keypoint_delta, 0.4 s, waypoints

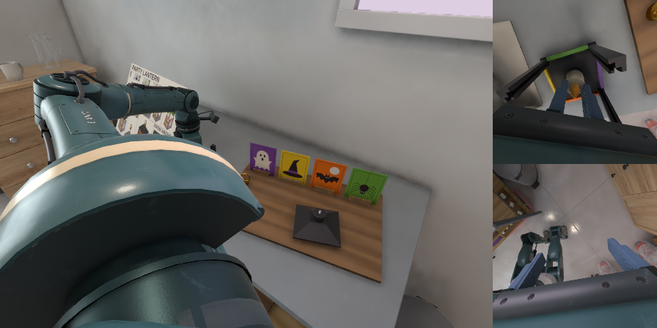R 372 186 -297, 0 100 0, 44 0 -90, 110. L -169 462 626, -1 100 0, 38 1 -92, 25. Base. Head 64 37. Camera 1329, 0 60 80, 100 0 0

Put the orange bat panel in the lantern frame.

R500500500 L501469500 B500500500 E499500
